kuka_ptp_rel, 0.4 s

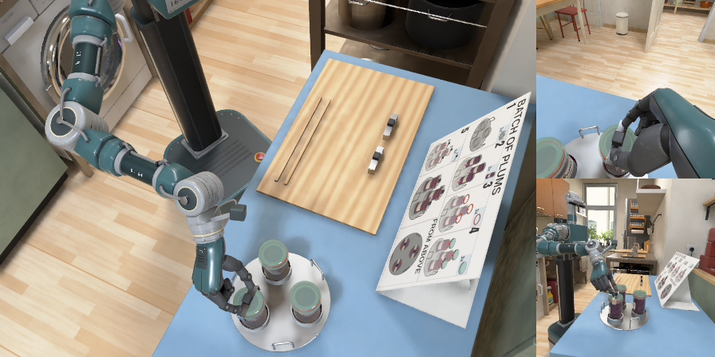R joints 66 45 -64 71 32 -64 107, 754 -343 138, 50 23 -84, 42 -91 0, 20, tips 15 22 124, 15 71 126, 7 44 74, -10 42 64, -22 40 58. Torso joints 659. Camera 1069 -418 1052, -45 26 -85, 63 77 -10

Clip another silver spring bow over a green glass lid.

PTP_REL {A1 2.27, A2 -0.98, A3 -0.31, A4 9.34, A5 -0.98, A6 -10.12, A7 4.68}
GRIP(19.8)
SET_ring({ring_x 0.1, ring_y -1.2, ring_z 1.5})
SET_little({little_x 0.8, little_y -1.0, little_z 0.8})
